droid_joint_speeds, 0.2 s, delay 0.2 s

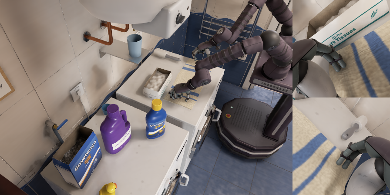R joints -39 51 6 105 -90 35 104, 548 225 900, 0 0 -100, 97 24 0, 64, tips 15 3 139, 24 82 141, 6 81 140, -9 32 70, -22 32 63. L joints 55 29 19 89 -7 19 -32, 534 636 868, 0 0 -100, -98 -19 0, 64, tips 14 -3 140, 23 -82 141, 6 -82 141, -9 -32 70, -22 -32 63. Torso joints 506. Camera 244 1578 1899, 34 -59 -73, -87 -50 0

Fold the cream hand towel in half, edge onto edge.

[0.02, 0.10, -0.05, -0.02, -0.16, -0.10, 0.07, 0.44, 0.000, 0.000, 0.000, 0.000, 0.000, 0.000, 0.000, 0.000, 0.000, 0.000, 0.000, 0.000, 0.000, 0.000, 0.000, -0.02, -0.06, -0.02, 0.04, 0.02, -0.01, 0.04, 0.44, 0.006, 0.003, 0.000, 0.000, 0.000, 0.000, 0.000, 0.000, 0.000, 0.000, 0.000, 0.000, 0.000, 0.000, 0.000, 0.000]
